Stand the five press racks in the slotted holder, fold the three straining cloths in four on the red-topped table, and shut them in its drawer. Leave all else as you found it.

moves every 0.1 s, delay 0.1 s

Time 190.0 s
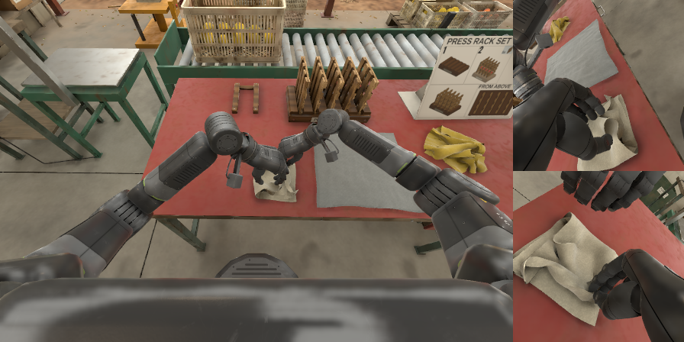C558 R526646347500600500400500499000t512549620i522556625m503558626r487551622l472553609e597591291 L505624320500600501400500491030t515476624i521431625m504431625r487430622l473429609e419609287 E500557

L462498499500496501500
L462499500500496500500
L461500500500497500500
L462500501500497500500
L469499501500497500500
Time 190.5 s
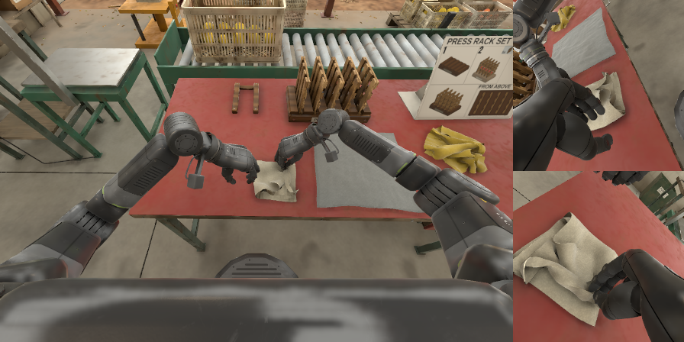C558 R526646347500600500400500499000t512549620i522556625m503558626r487551622l472553609e598591291 L485623320500600500401500485030t515476624i521431625m504431625r487430622l473429609e403606279 E500557

L477499501
L487499500
hold
L500499499500499500500
hold
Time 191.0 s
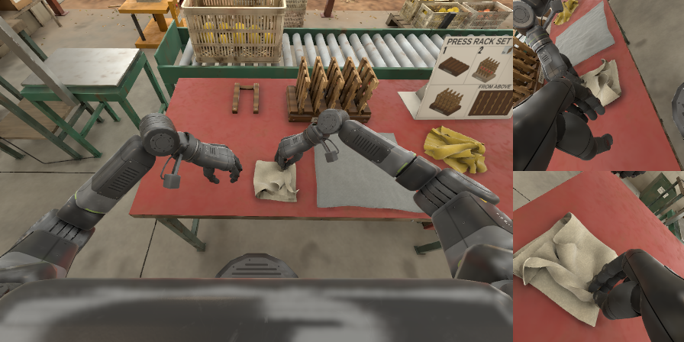C558 R526646347500600500400500499000t512549620i522556625m503558626r487551622l472553609e598591291 L475623320500600500402500482030t515476624i521431625m504431625r487430622l473429609e395604274 E500557

hold
L508499499500501500500t500506500i500495500m500494500r500495500l500494500
L516500500500502500500t500509500i500491500m500491500r500491500l500491500
L526501500500503501500e523509514
L533501500500504501500l500495500
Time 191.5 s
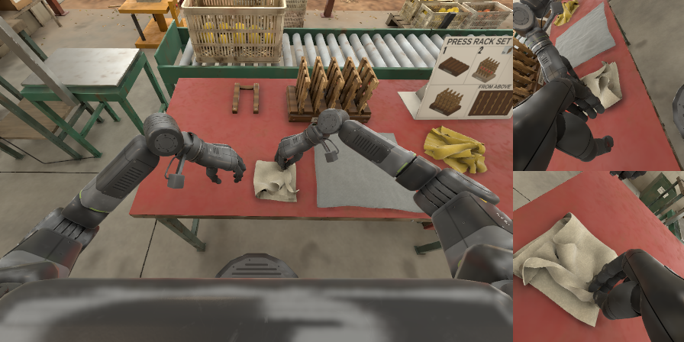C558 R526646347500600500400500499000t512549620i522556625m503558626r487551622l472553609e598591291 L478623320500600500402500482039t515480625i521426625m504426625r487426622l473424609e397605276 E500557

L537502500500504500500
L537503500500504500500
L535504500500505500500
L535504500500505500500
L534505499500504499500
